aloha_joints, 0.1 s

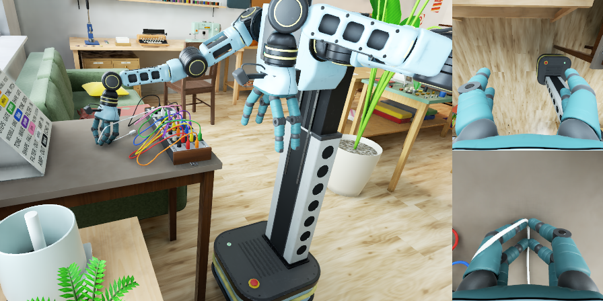R joints 51 10 -12 33 26 -70 54, 642 -257 20, 23 16 -96, 53 -85 -2, 0, tips 18 -8 132, 19 8 132, -19 6 130, -19 -4 130. L joints 90 88 -77 122 -83 101 -55, 365 362 292, 0 0 -100, 0 -100 0, 112, tips 19 66 131, 19 -66 131, -19 -66 131, -19 66 131. Torso joints 758. Base. Camera 700 817 525, -42 -79 -46, -90 43 8
[1.573, 1.538, -1.352, 2.137, -1.451, 1.757, -0.960, 1.00, 0.019, 0.066, 0.131, 0.019, -0.066, 0.131, -0.019, -0.066, 0.131, -0.019, 0.066, 0.131, 0.882, 0.169, -0.211, 0.577, 0.449, -1.225, 0.946, 0.00, 0.018, -0.008, 0.132, 0.019, 0.008, 0.132, -0.019, 0.006, 0.130, -0.019, -0.004, 0.130, 0.758, 0.000, 0.000, 0.000]

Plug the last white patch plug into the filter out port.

[1.571, 1.530, -1.354, 2.124, -1.453, 1.757, -0.965, 1.00, 0.019, 0.066, 0.131, 0.019, -0.066, 0.131, -0.019, -0.066, 0.131, -0.019, 0.066, 0.131, 0.984, 0.133, -0.214, 0.381, 0.423, -1.118, 0.983, 0.00, 0.018, 0.016, 0.118, 0.019, -0.026, 0.109, -0.019, -0.021, 0.112, -0.019, 0.025, 0.110, 0.757, 0.000, 0.000, 0.000]
